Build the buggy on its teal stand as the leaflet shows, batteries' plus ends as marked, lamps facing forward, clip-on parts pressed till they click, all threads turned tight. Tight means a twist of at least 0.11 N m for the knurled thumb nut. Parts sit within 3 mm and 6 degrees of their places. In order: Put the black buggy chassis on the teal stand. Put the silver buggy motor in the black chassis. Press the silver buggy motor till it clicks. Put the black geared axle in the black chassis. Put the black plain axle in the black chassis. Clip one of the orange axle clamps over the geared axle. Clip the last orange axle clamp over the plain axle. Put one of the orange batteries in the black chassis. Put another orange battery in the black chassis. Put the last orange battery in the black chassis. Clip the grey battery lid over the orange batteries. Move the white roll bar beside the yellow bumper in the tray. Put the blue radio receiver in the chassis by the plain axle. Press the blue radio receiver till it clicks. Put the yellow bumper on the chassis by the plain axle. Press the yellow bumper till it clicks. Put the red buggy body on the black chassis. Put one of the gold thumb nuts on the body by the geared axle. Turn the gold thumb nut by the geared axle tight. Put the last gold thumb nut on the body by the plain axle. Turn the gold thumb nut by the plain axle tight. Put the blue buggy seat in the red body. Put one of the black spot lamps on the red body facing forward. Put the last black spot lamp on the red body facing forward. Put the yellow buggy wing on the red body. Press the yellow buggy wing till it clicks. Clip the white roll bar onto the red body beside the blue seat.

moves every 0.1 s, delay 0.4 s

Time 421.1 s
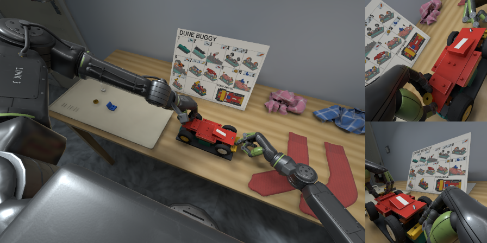C555 R555640322420553528508463593000t521544580i519541622m506543575r490540566l478539560e606609215 L505631344499600499441499419021t519473624i524436624m506436624r490460557l478460552e420551329 E522555

L499499499500445501500
L500499498500462501500t501497499
Ri500497498 L500499498500484501500t501497499
hold
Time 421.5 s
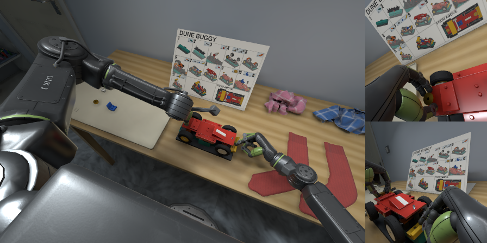C555 R555640322419552528508463593000t521544580i518541622m506543575r490540566l478539560e606609215 L504632344501600499520499402023t519474624i524436624m506436624r490460557l478460552e438558334 E522555

Lt501498500
Lt496501501i500500501m500501501r500500507l501501506
L500499500t495502501i500501501m500503501r500500509l501501507
Li500502501
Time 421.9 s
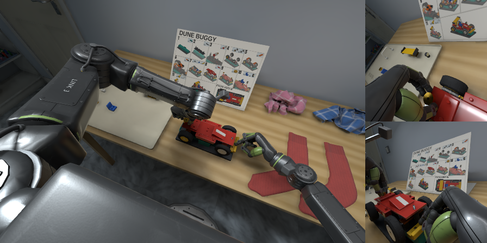C555 R555640322419552528508463593000t521544580i518541622m506543575r490540566l478539560e605609215 L504632344500600499551499414021t520472624i524436624m506436624r490460557l478460552e445561334 E522555

Ri500496498 L499499500500501500500t498496499i500499500m500500499
Ri501495498 L499500500500503500500t500488497i499502499m500502498r500499499l500500499
L500500500500520500500t501482495i499505498m500504497r500500497l501500497e488490500
L500500500500541500500t501479493i499508497m500507497
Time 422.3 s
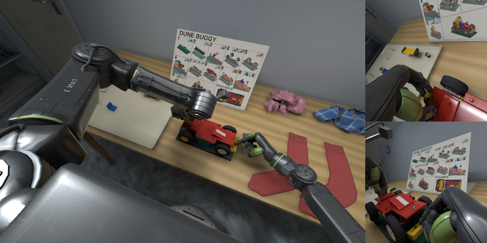C555 R555640322419552528508463593000t521544580i518542622m506543575r490540566l478539560e606609215 L504632344500600499551499414022t516474625i524437625m506438625r490460565l479461559e445561334 E522555

L500500501501552500500t501478493r500500497l501499497e460483495
L500500501501555500500t499478493i499508498m500507498r500500497
L501500501500556500500i499509497m500505498l500500498e456482489
L502500501500555499500t496479493r500500497l500500498
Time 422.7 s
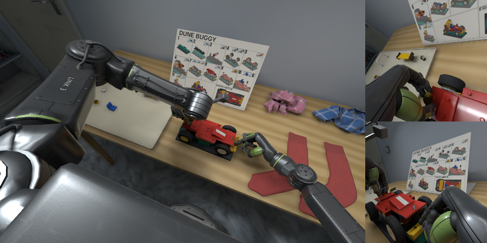C555 R555640322419552528508463593000t521544580i519542622m506543575r490540566l478539560e605609215 L504632344499600498524499403017t518471624i523438624m506439623r490460563l479461557e439558334 E522555

L502500500500539499500t495479492m500503498l500500498
L502499500501517499500
Ri500496498 L502499500t493480493r499499498l500499498
hold
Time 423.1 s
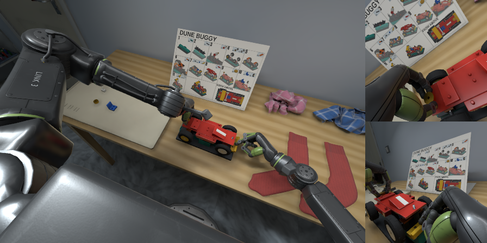C555 R555640322420553528508463593000t521544580i519541622m506543575r490540566l478539560e606609215 L505631345499600499441499419014t521469624i523438624m506442623r491460560l479460554e422550330 E522555

L502499500500501500500t494484494i499508497m500503499
Ri500497498 L502499500500502500500t497493498i499503499m500501500r501500500l500501500
Lt500501500i500499500m500499500r501501501l500501501
L502499500500488500500t500503500i500497500m500497500
L502499500500471500500i500498500e519509507
